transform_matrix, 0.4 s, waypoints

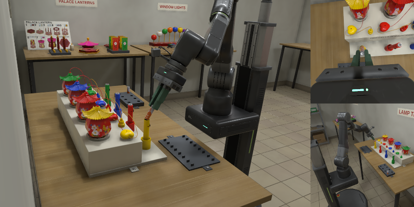R 581 268 162, 51 0 -86, -2 -100 -1, 13. Base. Camera 977 973 460, -46 -82 -34, -88 48 5
matrix: 0.860 -0.015 0.511 0.581 -0.017 -1.000 0.000 0.268 0.510 -0.008 -0.860 0.162; gripper: 0.013
base: 0.000 0.000 0.000

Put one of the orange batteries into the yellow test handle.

matrix: 0.953 -0.025 0.303 0.590 -0.025 -1.000 -0.002 0.268 0.303 -0.006 -0.953 0.165; gripper: 0.011
